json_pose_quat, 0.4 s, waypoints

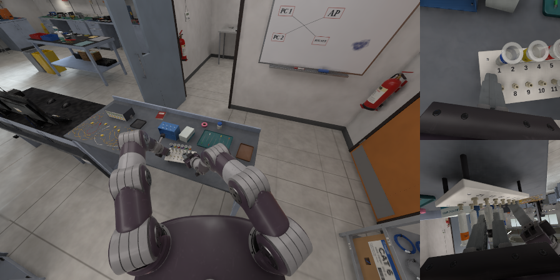R 566 165 98, 68 59 -45, -66 75 0, 15. L 608 296 69, 39 -18 -90, -43 -90 -1, 0. Base. Camera 16 -1 881, 66 0 -75, 0 -100 0
{"right": {"position": [0.566, 0.165, 0.098], "rotation": [0.493, -0.298, 0.796, 0.185], "gripper": 0.015}, "left": {"position": [0.608, 0.296, 0.069], "rotation": [0.046, 0.951, -0.218, 0.216], "gripper": 0.000}, "base": [0.000, 0.000, 0.000]}

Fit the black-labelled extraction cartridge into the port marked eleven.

{"right": {"position": [0.567, 0.166, 0.096], "rotation": [0.481, -0.301, 0.804, 0.179], "gripper": 0.000}, "left": {"position": [0.611, 0.297, 0.067], "rotation": [0.049, 0.952, -0.218, 0.211]}, "base": [0.000, 0.001, 0.000]}
